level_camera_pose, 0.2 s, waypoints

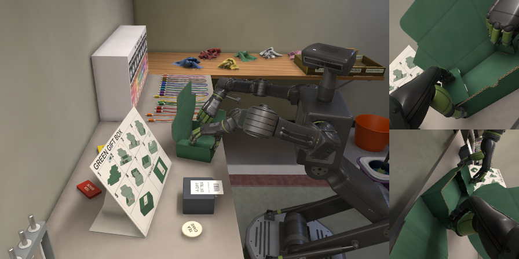R 60 743 1394, -47 88 11, -21 1 -98, 3, tips 15 37 124, 22 55 126, 3 55 126, -11 39 116, -28 51 110. L 54 729 1180, -26 96 7, 91 27 -31, 80, tips 17 3 124, 21 -91 126, 6 -93 124, -10 -91 120, -27 -89 109. Base. Camera 804, 1 49 87, 100 -2 0
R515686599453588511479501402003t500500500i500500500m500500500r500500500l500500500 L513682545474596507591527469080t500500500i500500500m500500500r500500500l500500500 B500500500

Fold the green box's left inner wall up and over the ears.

R516681598455589511479501402035t500479500i500521499m500521499r497537505l498523501 L513685544477597506592524470065t499496500i500500499m499501501r498503501l500499500
